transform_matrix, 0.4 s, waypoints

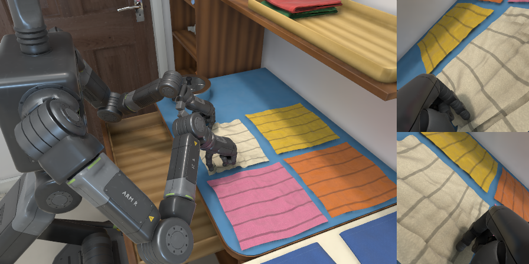R 449 -102 775, 3 0 -100, 100 7 3, 25, tips 15 10 124, 16 57 126, 6 44 75, -10 40 66, -22 39 59. L 467 92 775, 3 -1 -100, -98 19 -3, 26, tips 15 -9 124, 16 -57 126, 6 -43 74, -10 -40 66, -21 -39 59. Base. Camera 150 -773 1470, 25 75 -61, 94 -34 -3
right matrix: -0.067 0.997 0.026 0.449 0.998 0.067 0.003 -0.102 0.002 0.026 -1.000 0.775; gripper: 0.025; thumb: 0.015 0.010 0.124; index: 0.016 0.057 0.126; middle: 0.006 0.044 0.075; ring: -0.010 0.040 0.066; little: -0.022 0.039 0.059
left matrix: -0.192 -0.981 0.030 0.467 -0.981 0.192 -0.009 0.092 0.003 -0.031 -1.000 0.775; gripper: 0.026; thumb: 0.015 -0.009 0.124; index: 0.016 -0.057 0.126; middle: 0.006 -0.043 0.074; ring: -0.010 -0.040 0.066; little: -0.021 -0.039 0.059
base: 0.000 0.000 0.000

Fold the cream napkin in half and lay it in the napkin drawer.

right matrix: -0.066 0.998 0.020 0.457 0.998 0.066 0.001 -0.103 -0.001 0.020 -1.000 0.774; gripper: 0.008; thumb: 0.015 0.014 0.124; index: 0.017 0.049 0.124; ring: -0.010 0.041 0.066; little: -0.021 0.039 0.060
left matrix: -0.192 -0.981 0.037 0.474 -0.981 0.192 -0.009 0.092 0.002 -0.038 -0.999 0.774; gripper: 0.008; thumb: 0.015 -0.014 0.124; index: 0.017 -0.048 0.125; middle: 0.007 -0.043 0.075; ring: -0.010 -0.040 0.067
